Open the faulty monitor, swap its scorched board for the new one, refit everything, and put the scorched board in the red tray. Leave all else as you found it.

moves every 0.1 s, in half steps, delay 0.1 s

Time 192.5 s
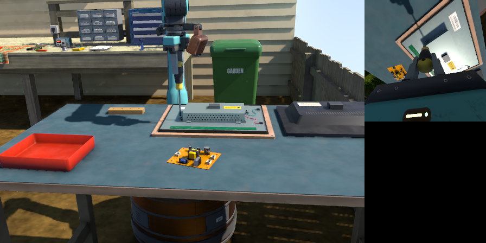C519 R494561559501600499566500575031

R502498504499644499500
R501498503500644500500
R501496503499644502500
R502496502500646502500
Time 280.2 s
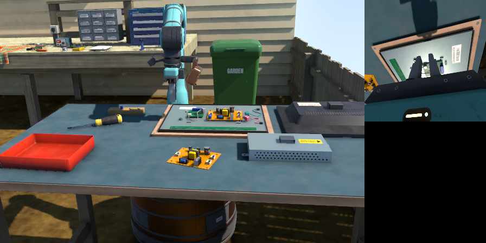C519 R493590568497600500514500599018

R646500431
R625510440
R598524452
R564534469
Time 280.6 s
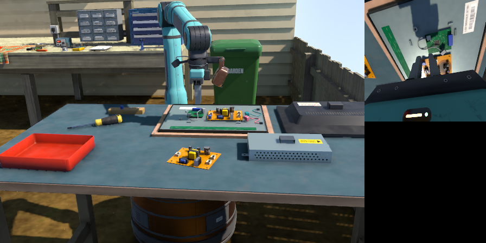C519 R515591557499600500514500599018

R536536485
R515526494
R506516499
hold
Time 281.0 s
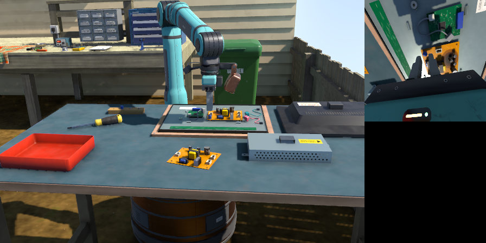C519 R521596554500600500514500599018

R500502502
hold
hold
R498514502
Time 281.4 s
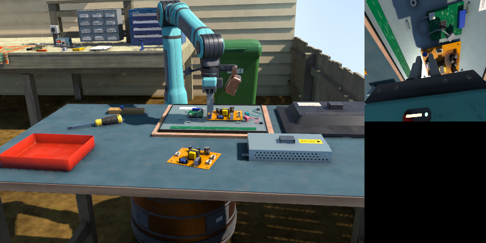C519 R522597554500600500514500599018

R500530502
R500540502
R500538502
R498528502
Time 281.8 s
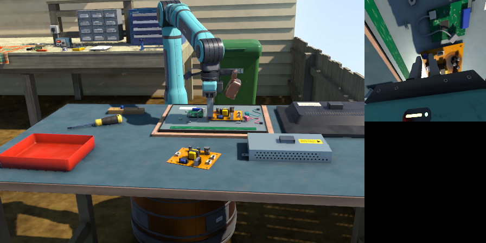C519 R522602554500600500514500599018

R498514502
hold
hold
R500500502500500500482
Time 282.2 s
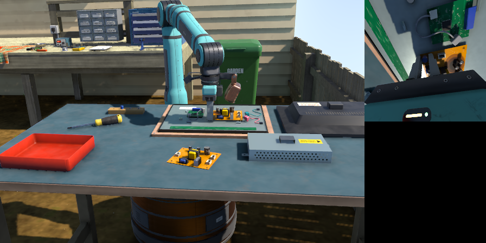C519 R522604554500600500514500599018

hold
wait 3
R500498502499500496500
R500498502499500492500
R500496502496500488500
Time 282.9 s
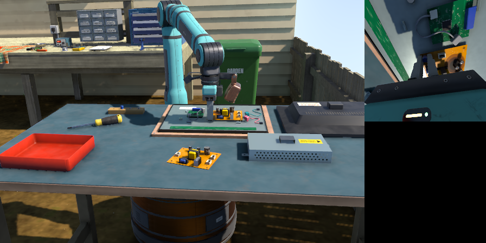C519 R522604554501600500514500599012

R500496502496500486500
R500496502498500486500
R498496502498500488500
R498498502499500492500
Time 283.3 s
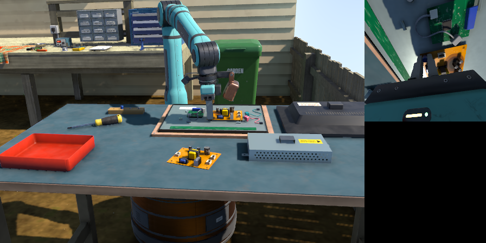C519 R522603554508600499514500599012

hold
hold
hold
R500484502
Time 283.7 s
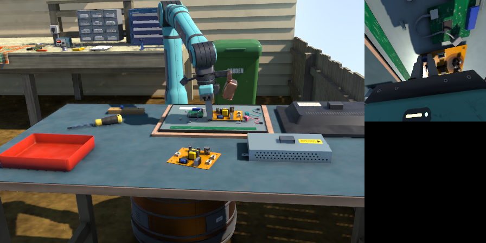C519 R522603554510599498514500599012

R498466502
R498438502
R491418505
R459416522500500502500
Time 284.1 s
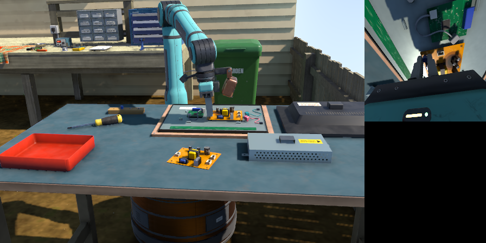C519 R522598554510599498514500599012

R421428539
R385456556501500504500
R364480565501500506500
R354500571
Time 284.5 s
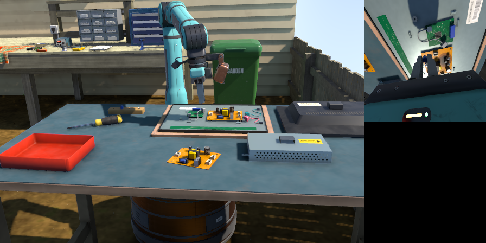C519 R509588560510600498514500599012

R349508573501500508500
R347512574501500508500
R347512574501500508500
R347512574501500508500
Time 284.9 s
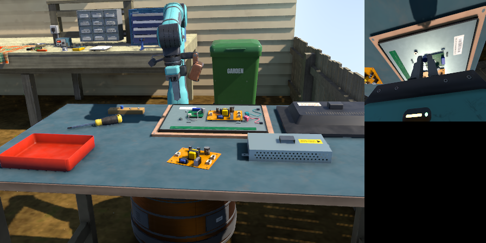C519 R486589571507600498514501599012

R349510573503500508500
R349510575503500510500
R347510575
R347512575501502510500
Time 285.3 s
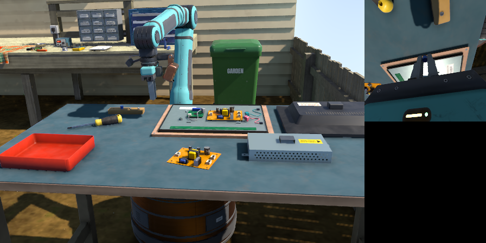C519 R462590582504600499514500599012

R346512573
R352512571501500508500
R360512568503500508500
R383522557503500508500
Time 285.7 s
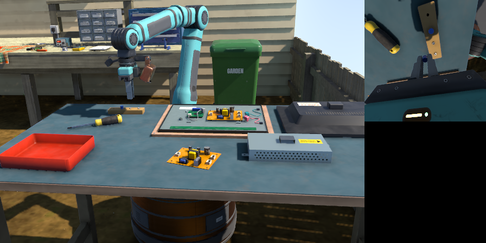C519 R438592593501600499514501599012

R409532545
R443538528
R470536516
R489524508
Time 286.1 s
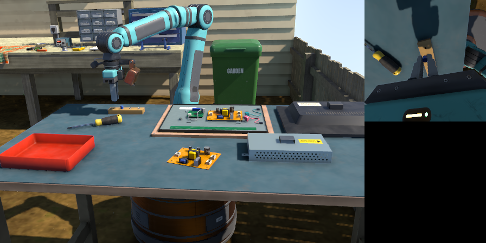C519 R424597600499600500514500599012

R497514505
hold
hold
hold
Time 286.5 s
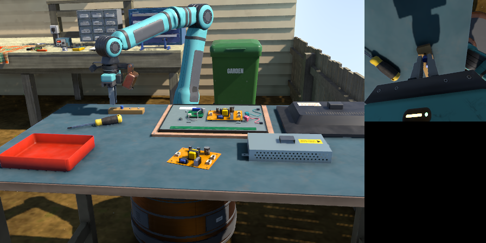C519 R424600600498600500514500599012

R500498502
R500500502
R500508502
R500516502
R500520502
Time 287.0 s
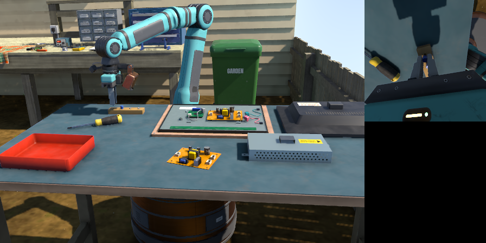C519 R424601600498600500514500599012

R500520502
R500518502
R500516502
R500512502
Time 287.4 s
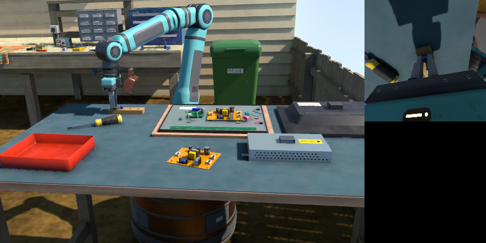C519 R423604600498600500514500599012

hold
hold
hold
hold
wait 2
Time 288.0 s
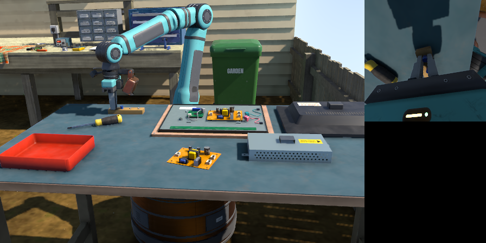C519 R424605600498600500514500599012

R502498502
hold
hold
R502498502500500502510
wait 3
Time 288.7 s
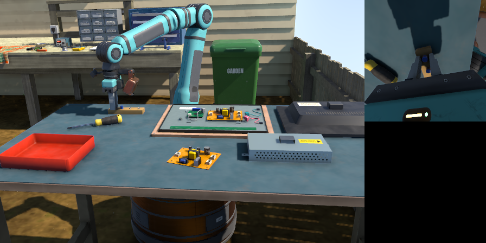C519 R424605600497600501514500599022

R500490502
R500476502
R502456502
R508438499498502500500
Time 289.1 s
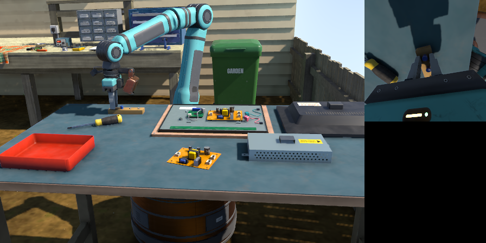C519 R424603600497600501514500599022

R533430491498512500500
R570436478500528498500
R606452467500542498524
R630470458500552498500
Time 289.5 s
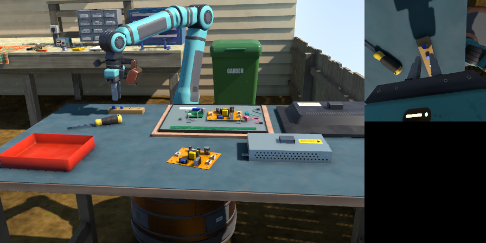C519 R432593597497600501526500597033

R645482456499558498500
R650490455499560498500
R650492454499560498500
R649494452499560498500
